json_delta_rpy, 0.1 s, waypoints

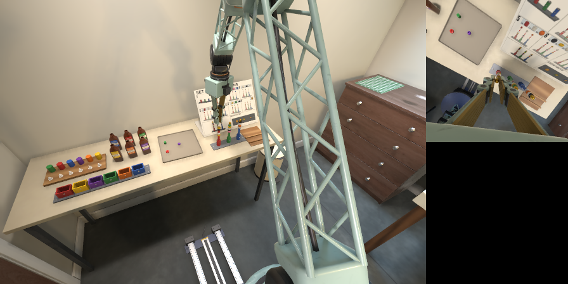R 839 -176 203, 0 1 -100, 38 -93 -1, 13. Camera 57 177 803, 69 -28 -67, -38 -92 0

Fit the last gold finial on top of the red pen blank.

{"arm": {"position": {"x": -0.4, "y": -6.4, "z": -1.0}, "rotation": {"roll": -0.9, "pitch": 0.3, "yaw": 0.3}, "grip": 0.05}}
